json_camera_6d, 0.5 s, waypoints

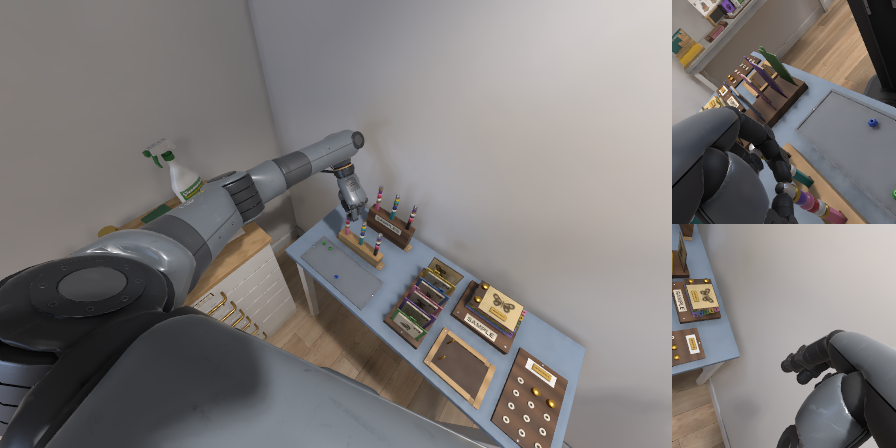R 708 230 74, 2 80 60, 13 -59 80, 96, tips 17 -13 122, 29 106 123, 6 107 125, -18 107 121. L 46 -31 777, 1 59 81, -55 -67 50, 1, tips 17 -33 107, 25 -56 109, 6 -45 64, -14 -42 57. Base. Head 22 53. Camera 1559, 0 -60 -80
{"right": {"position": [0.708, 0.230, 0.074], "rotation": [-0.992, -0.064, 0.111, 0.128, -0.592, 0.796], "gripper": 0.096, "thumb": [0.017, -0.013, 0.122], "index": [0.029, 0.106, 0.123], "middle": [0.006, 0.107, 0.125], "ring": [-0.018, 0.107, 0.121]}, "left": {"position": [0.046, -0.031, 0.777], "rotation": [-0.833, 0.452, -0.320, -0.554, -0.667, 0.499], "gripper": 0.001, "thumb": [0.017, -0.033, 0.107], "index": [0.025, -0.056, 0.109], "middle": [0.006, -0.045, 0.064], "ring": [-0.014, -0.042, 0.057]}, "base": [0.000, 0.000, 0.000], "head": [0.381, 0.923]}

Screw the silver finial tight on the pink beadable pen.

{"right": {"position": [0.707, 0.230, 0.073], "rotation": [-0.992, -0.064, 0.111, 0.127, -0.597, 0.792], "gripper": 0.096, "thumb": [0.017, -0.013, 0.122], "index": [0.029, 0.106, 0.124], "middle": [0.006, 0.107, 0.125], "ring": [-0.018, 0.107, 0.121]}, "left": {"position": [0.045, -0.031, 0.777], "rotation": [-0.841, 0.437, -0.318, -0.541, -0.675, 0.502], "gripper": 0.000, "thumb": [0.018, -0.040, 0.104], "index": [0.025, -0.050, 0.105], "middle": [0.006, -0.045, 0.064], "ring": [-0.013, -0.042, 0.057]}, "base": [0.000, 0.000, 0.000], "head": [0.380, 0.922]}
